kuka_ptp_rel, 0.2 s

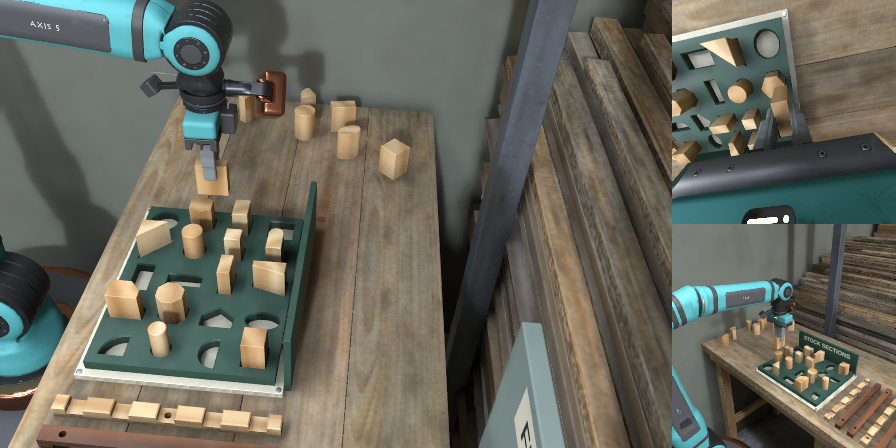R joints 2 -16 112 1 84 -2, 496 -8 136, 0 1 -100, 0 100 1, 18. Camera 695 -863 791, 0 75 -67, 100 3 4

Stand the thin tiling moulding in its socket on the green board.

PTP_REL {A1 5.88, A2 -0.26, A3 -0.31, A4 0.01, A5 0.47, A6 -5.19}
GRIP(0.0)
